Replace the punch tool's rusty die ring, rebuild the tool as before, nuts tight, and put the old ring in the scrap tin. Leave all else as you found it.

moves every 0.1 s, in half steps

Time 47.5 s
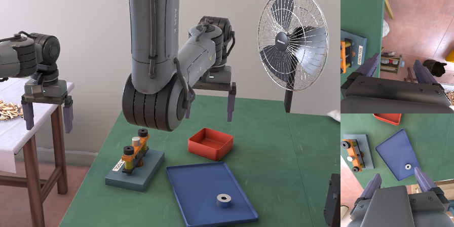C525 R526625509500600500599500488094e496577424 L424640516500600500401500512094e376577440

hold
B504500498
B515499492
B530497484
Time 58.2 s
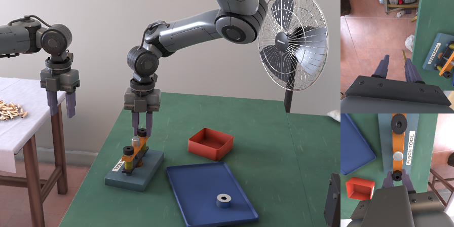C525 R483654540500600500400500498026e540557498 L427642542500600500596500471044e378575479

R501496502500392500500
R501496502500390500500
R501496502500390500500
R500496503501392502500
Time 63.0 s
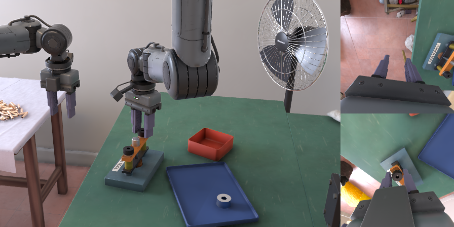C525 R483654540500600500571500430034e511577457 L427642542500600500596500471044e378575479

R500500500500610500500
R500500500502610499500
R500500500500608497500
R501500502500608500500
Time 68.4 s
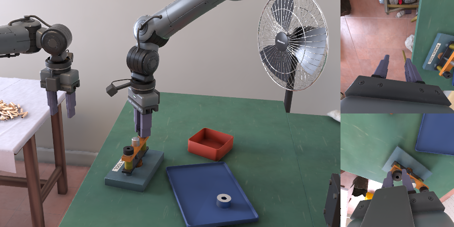C525 R483653540500600500554500416027e539539517 L427642542500600500596500471044e378575479

hold
hold
hold
hold
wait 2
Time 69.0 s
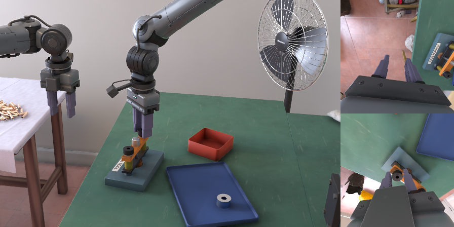C525 R483653540500600500557500418035e539538518 L427642542500600500596500471044e379575479

R500500500500546500500
R500500500500592500500
R500500497500608500500
R500500500500610500500
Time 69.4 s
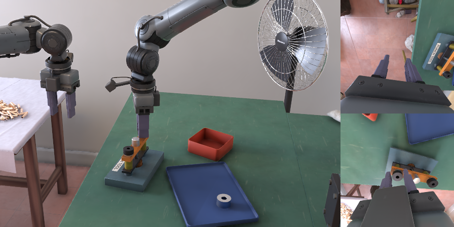C525 R483653540500600500506500400035e540543513 L427642542500600500596500471044e379575479

R500500500500610500500
R500500500500610500500
R500502500500610500500
R500502500500610500500
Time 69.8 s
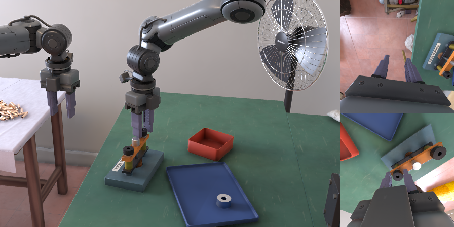C525 R483653540500600500429500429035e541550506 L427642542500600500596500471044e379575479

R500500500500608500500
R500500500500608500500e493534458
R500500500500610500500
R499502498500610500500
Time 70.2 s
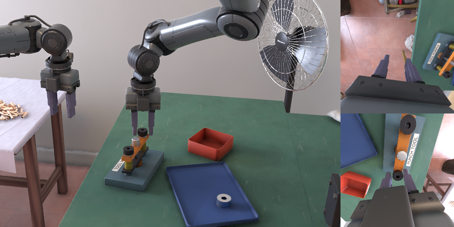C525 R483653540499600500400499505035e540557497 L427642542500600500596500471044e378575479

R500500500502610499500
R500500500500610500500
R498500501500608500500
R500500500499608498500
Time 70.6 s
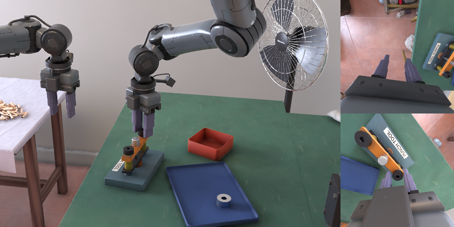C525 R483653540499600500437500577035e536564489 L427642542500600500596500471044e378575479

R500500500500610500500
R500500500500610500500
R500500500500610500500
R498500501500608500500e460528447
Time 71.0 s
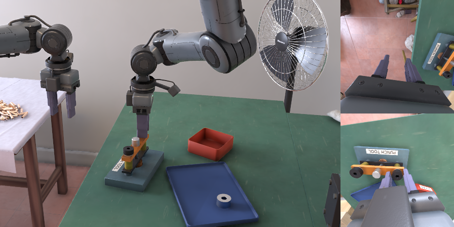C525 R483653540499600500515500599035e530570479 L427642542500600500596500471044e378575479

R500500500500608500500
R499500498500610500500
R500500500500610497500
R498500501500608497500
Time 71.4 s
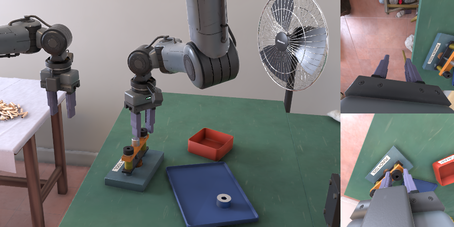C525 R484653540500600500584500554035e521575468 L427642542500600500596500471044e378575479

R498500501500608500500
R500500500500608500500
R500500500502608499500
R500500500502608499500
